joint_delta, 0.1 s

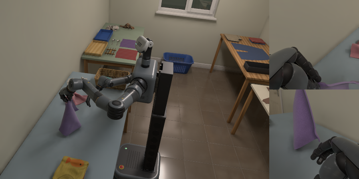R joints 11 32 -44 124 34 -57 38, 437 39 915, -21 45 -87, 87 48 4, 52, tips 17 12 124, 27 81 125, 6 81 124, -16 81 121. L joints 43 94 -40 126 82 -51 43, 553 247 1111, -4 -18 -98, -98 20 0, 0, tips 14 -34 123, 24 -49 125, 6 -50 125, -13 -47 121. Torso joints 711. Base. Camera -18 1423 2098, 7 -82 -57, -98 -15 9

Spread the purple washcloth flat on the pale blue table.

R460480523502464524548501t499500500i500500500m500500500r500500500 L526488508492500464518501t507469486i498519491m500509495r499500500 B500500500
